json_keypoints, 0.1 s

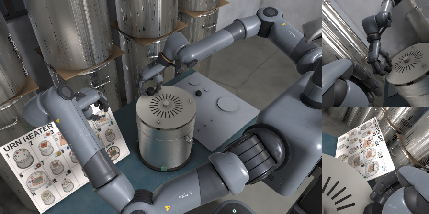R 570 114 286, 0 -1 -100, 56 83 0, 33, tips 16 22 123, 26 72 124, 6 71 124, -13 42 58. L 523 367 373, 10 -33 -94, -26 90 -35, 20, tips 17 -29 123, 25 -65 125, 6 -65 124, -14 -66 121. Base. Camera -51 625 991, 52 -48 -70, -67 -74 0
{"right": {"points": [569.1, 114.1, 405.9, 554.6, 91.4, 285.9, 584.4, 135.6, 285.8], "thumb": [15.8, 21.5, 123.3], "index": [25.8, 72.0, 124.4], "middle": [5.6, 70.7, 124.1], "ring": [-13.4, 41.8, 58.3]}, "left": {"points": [510.9, 406.6, 485.6, 517.6, 384.8, 366.2, 528.1, 349.0, 379.9], "thumb": [16.8, -28.5, 123.3], "index": [25.1, -64.9, 124.9], "middle": [5.6, -64.5, 124.4], "ring": [-14.2, -65.5, 121.1]}, "base": [0.0, 0.0, 0.000]}

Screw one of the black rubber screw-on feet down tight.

{"right": {"points": [569.0, 115.1, 406.0, 563.2, 87.6, 286.2, 575.4, 140.8, 285.8], "thumb": [16.3, 20.8, 123.3], "index": [25.8, 72.5, 124.4], "middle": [5.6, 71.9, 124.1], "ring": [-13.4, 40.9, 63.3]}, "left": {"points": [511.2, 406.8, 485.3, 517.8, 385.1, 365.8, 528.4, 349.0, 379.6], "thumb": [16.6, -27.7, 123.8], "index": [24.7, -64.8, 125.1], "middle": [5.6, -64.7, 124.5], "ring": [-14.6, -65.4, 121.2]}}
